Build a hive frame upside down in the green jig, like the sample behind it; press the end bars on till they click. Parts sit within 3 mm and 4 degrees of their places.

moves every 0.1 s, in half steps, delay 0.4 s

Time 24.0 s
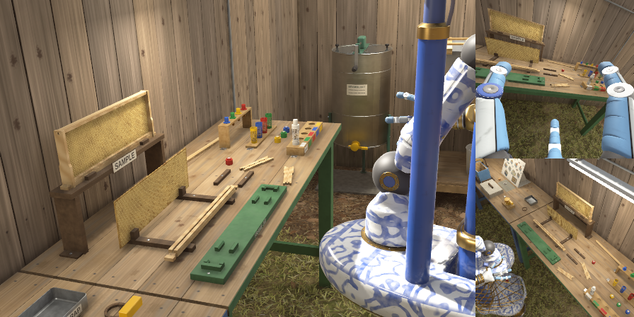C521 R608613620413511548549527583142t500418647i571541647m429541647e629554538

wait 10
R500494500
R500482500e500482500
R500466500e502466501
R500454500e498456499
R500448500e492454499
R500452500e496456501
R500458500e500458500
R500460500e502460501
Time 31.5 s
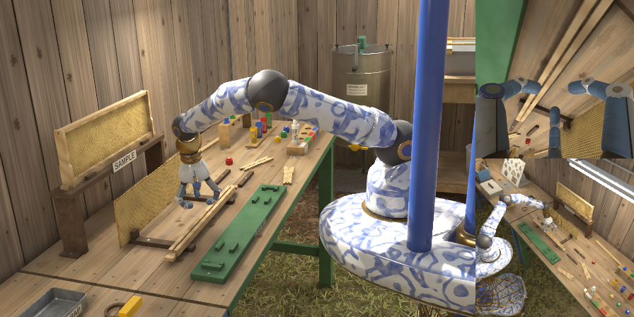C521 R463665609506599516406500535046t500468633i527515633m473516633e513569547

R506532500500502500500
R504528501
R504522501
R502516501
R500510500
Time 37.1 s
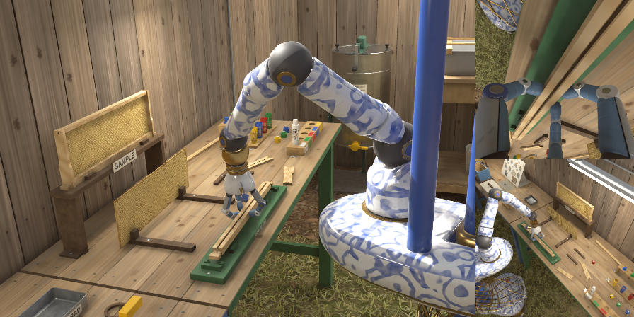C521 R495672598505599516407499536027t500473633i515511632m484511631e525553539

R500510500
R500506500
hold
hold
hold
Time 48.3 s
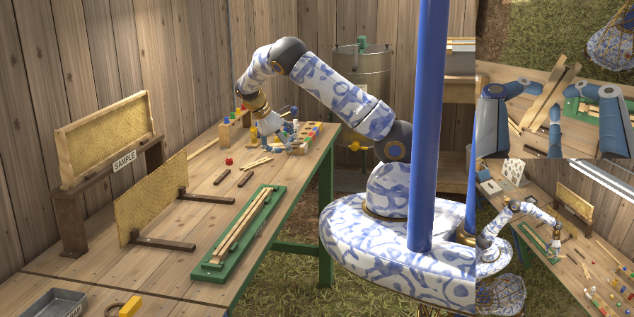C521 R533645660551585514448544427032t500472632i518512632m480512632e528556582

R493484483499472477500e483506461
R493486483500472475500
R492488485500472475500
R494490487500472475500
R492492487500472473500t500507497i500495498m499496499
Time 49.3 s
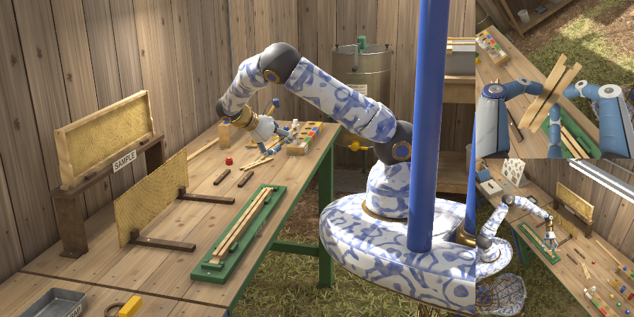C521 R530637652568557546516550415032t500472632i518512632m480512632e521558563

R490498493502474473500
R490500493503474472500
R490500493503474472500
R487502494503476472500
R489504494503476472500e487530462
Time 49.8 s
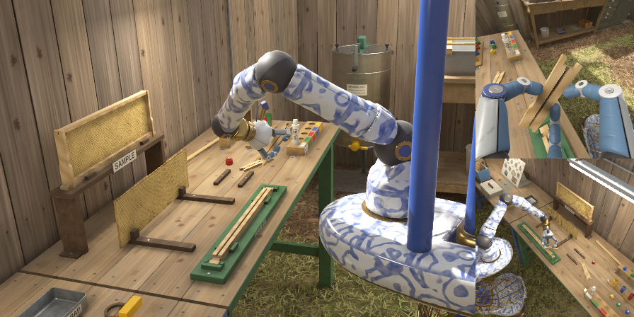C521 R527635650567539563548542423033t500472632i518512631m480512632e518561554

R489506496503476472500e488532460
R487506496503476472500
R486510498503476472500
R486512498505476472500
R487516500505476472500
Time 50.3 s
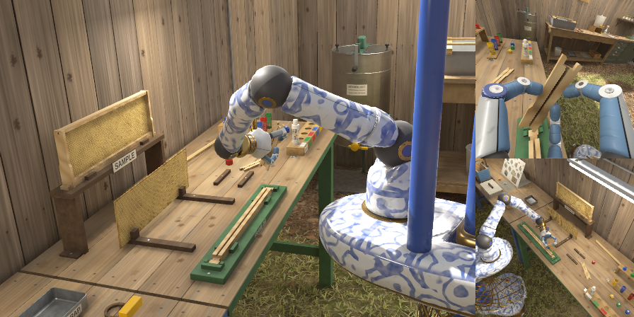C521 R524635649558521579574527438033t500472632i518512631m480512632e514569544

R487520500506478475500
R489524501505482478500
R492526499503488484500
R496526501501492490500
R497522501
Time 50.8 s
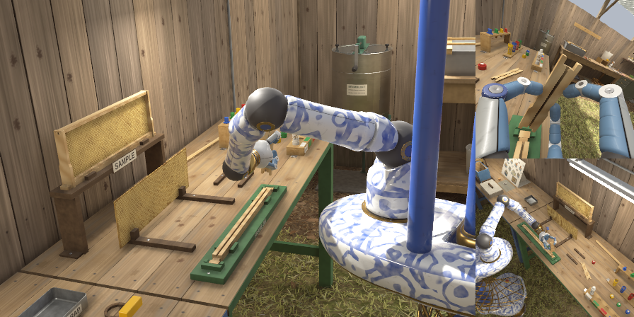C521 R520638650544506590589509456033t500472632i518512631m480512632e512577537

R500514500
R500506500
R500502500
hold
hold
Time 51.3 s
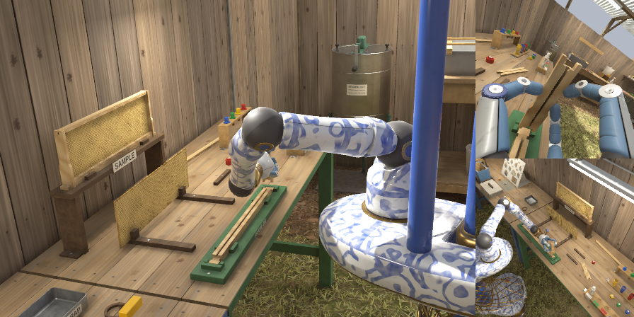C521 R518644650536499593593500464033t500472632i518512631m480512632e509588534

hold
R501504498
R501510498497500501500
R501514498
R501516498497500501500
R501514498
R501510498
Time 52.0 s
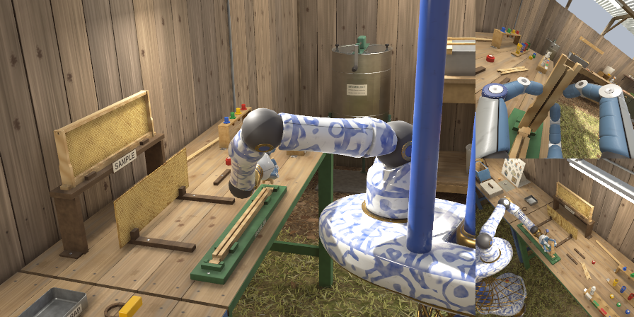C521 R518646649536500593593500464033t500472632i518512631m480512632e509588534

R499508497
R499506497
R501508498
R501510498
R500512500
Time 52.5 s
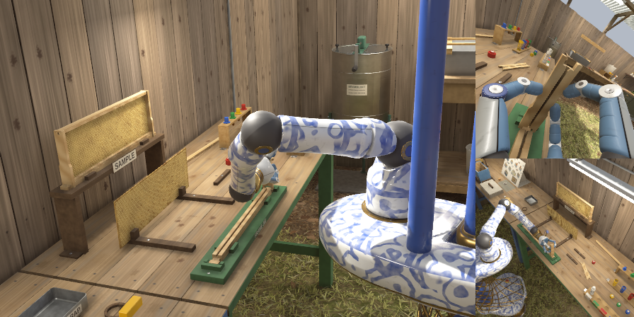C521 R518649649537502593593500463033t500472632i518512631m480512632e508590535

R499512502
R499508502e498510499
R500506500e499508497
Re499506496
hold
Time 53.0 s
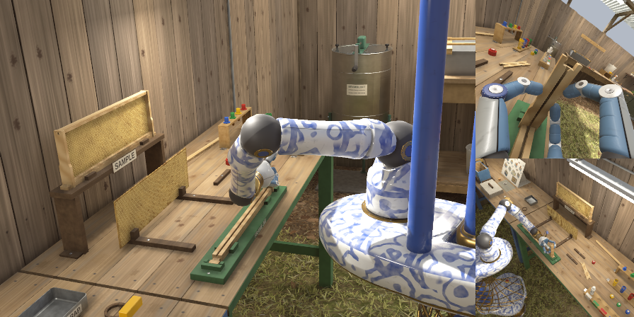C521 R518652649537502593593500463033t500472632i518512631m480512632e508591535

hold
hold
R500500500
hold
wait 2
R500500500
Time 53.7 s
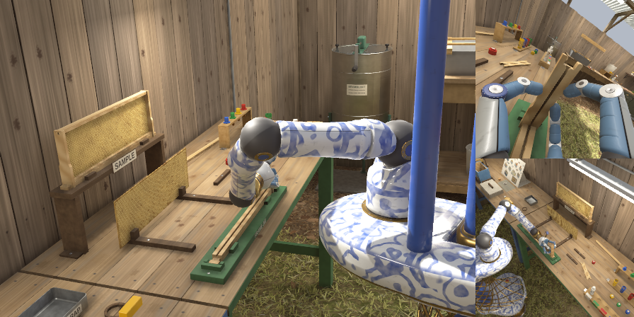C521 R518652649537502593593500463033t500472632i519512631m480512632e508593534

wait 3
R500502500497502501500t500505497i499496499m500497499
R500502500496502501500t500501499i500499500m500499500
Rt500499500i501500500m499500500
R500502500497500501500t500499500i501501500m498501500
R502502501495502503500t500498500i502501500m497501500
R502500501491502503500t500498500i502501500m497501500
R500500500486504506500t500495501i508504501m494503501
R500500500478508510500t500492506i512506508m490506508
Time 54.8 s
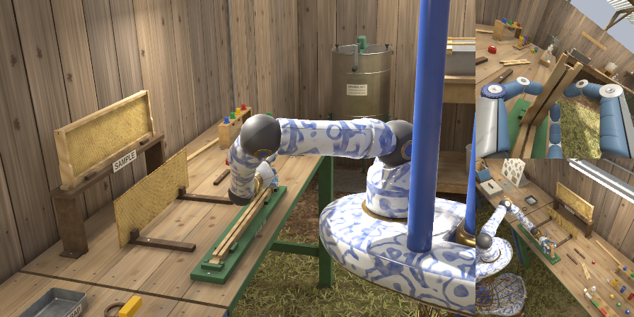C521 R518653649537504593593500463035t500471632i519512632m480513632e508591535

R502500501473512512500t500489512i513507512m488506512
R502500501470516514500t500492510i510505510m490505510
R500500500470518515500
R500500500472518516500i502501502m498501502
R500500500472520516500t500499501
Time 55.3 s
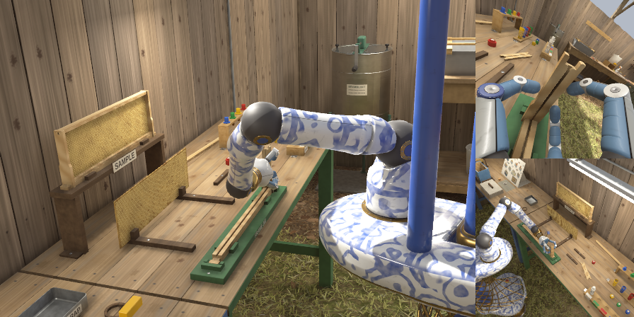C521 R518654648541519589591500458052t500464636i528517636m471517636e510579541

R500500500473522519500t500500499
R500500500475522519500
R500500500475522519500t500501500
R500500500477524520500
R499500502479524520500
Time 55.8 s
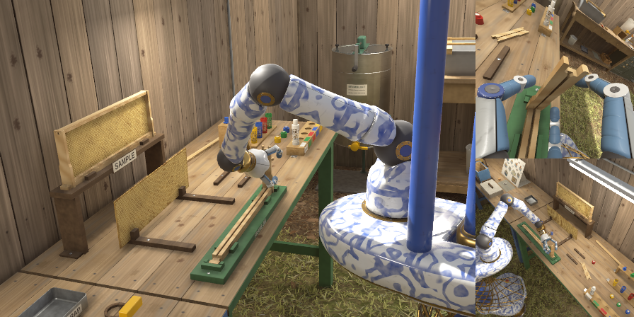C521 R519655648550544575583500445068t500458645i536521644m463521644e515566554

R497500501479524520500
R500500500481526521500
R500500500482526522500
R498500499482526524500
R499502502484526524500e523490533
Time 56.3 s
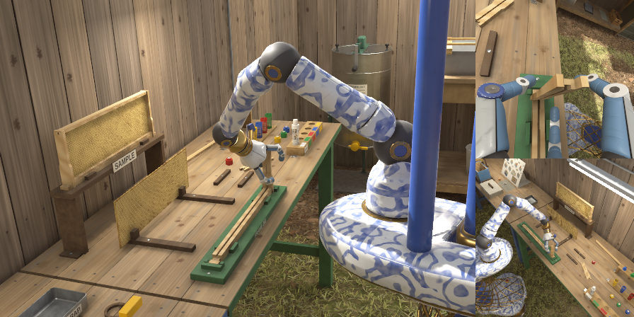C521 R518655647553568551570500428068t500458645i536521644m463521644e523557568

R499500502486528523500
R497500501488528524500
R499500502488528524500
R501500503490528524500
R499500502492528525500
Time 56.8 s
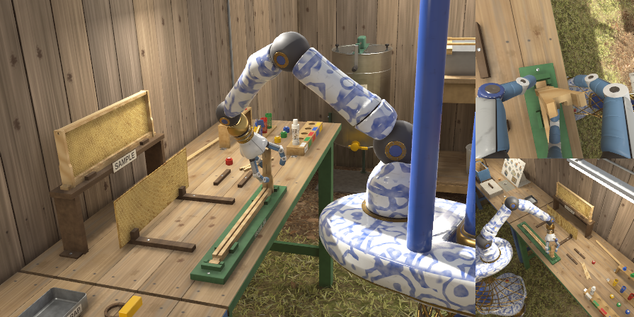C521 R517656646546585526550500413068t500458645i536521644m463521644e529553579

R499502502492528525500
R499502502494528525500
R499500502496528526500
R502500501496528524500
R499502502499528523500
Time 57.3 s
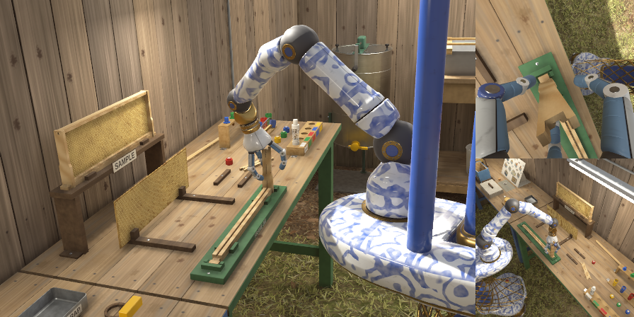C521 R516656646531595508525500403068t500458645i536521644m463521644e536550587

R499504502500524521500
R500506500499518516500
R502508501501512511500
R500508500500506506500
R500508500
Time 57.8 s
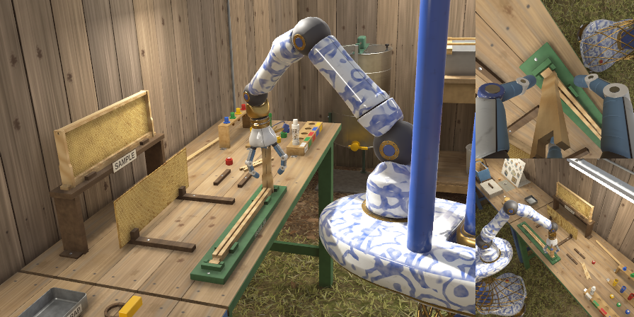C521 R515657646507600499497499400068t500458645i536521644m463521644e545545591

hold
hold
hold
hold
R500506500
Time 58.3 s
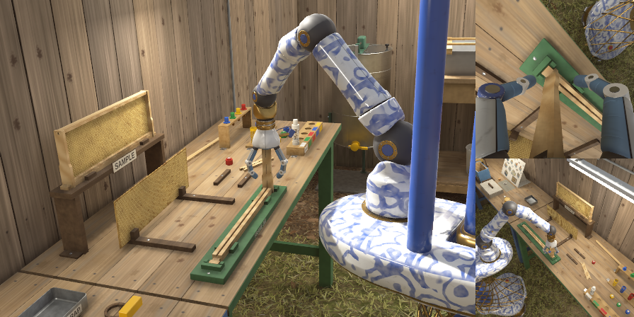C521 R515659646500600498489498401068t500458645i536521644m463521644e547545592

R500512500
R501514498
R501518498
R500522500
R500524500
R501526498
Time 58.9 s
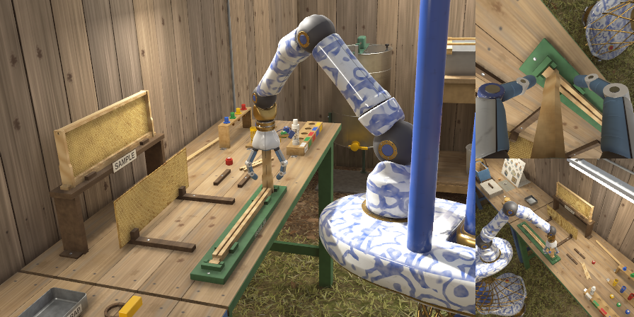C521 R515660646500600499489499401068t500458645i536521644m463521644e546545593

hold
R501528498
hold
hold
R501520498
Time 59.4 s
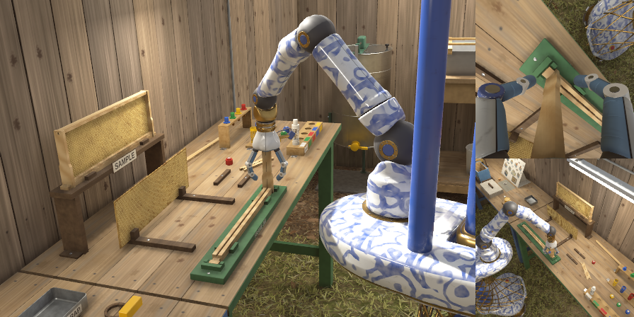C521 R515661646500600500489499401068t500458645i536521644m463521644e546546593

R500508500
R501486503
R501458504
R501428504
R501412503500502500500
R500408500
R500408500
R500414500
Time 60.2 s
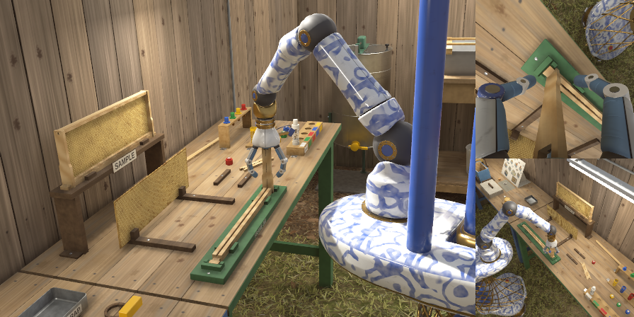C521 R515654647500600498489498401068t500458645i536521644m463521644e549542590

R500428500
R500450500
R500468500
R500484500
hold
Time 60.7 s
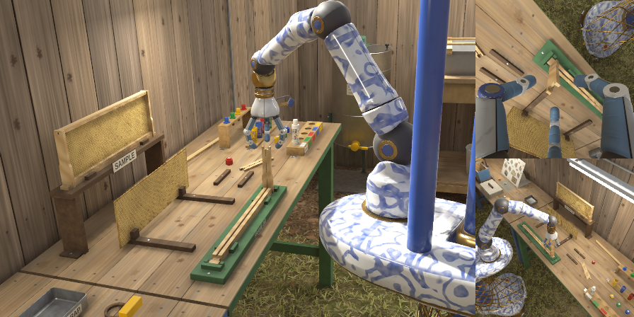C521 R515630647500600499488499401068t500458645i536521644m463521644e556536584

hold
hold
B501499500
B505495500
B510489500
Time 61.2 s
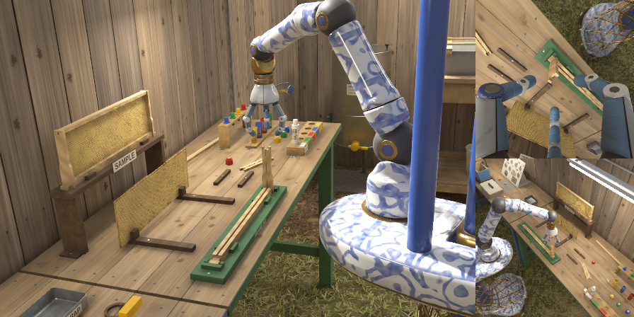C521 R515624647500600499488499401068t500458645i536521644m463521644e557535583

B516483500
B521478500
B526473500
B530468500
B534464500
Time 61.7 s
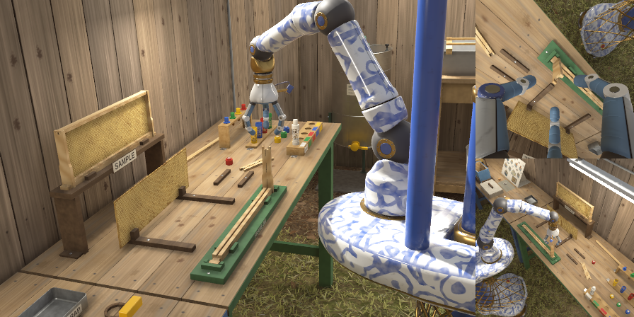C521 R515624653500600499488499401068t500458645i536521644m463521644e557535589

B537460500
B540457500
B542455499
B543454499
B544453500
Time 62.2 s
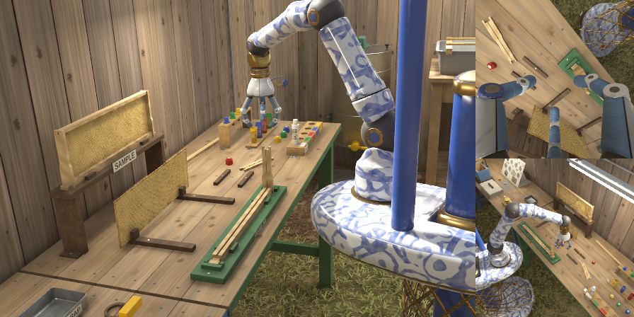C521 R513624674500600499488499401068t500458645i536521644m463521644e555535608

B545453500
B544454500
B542455500
B540457500
B538459500
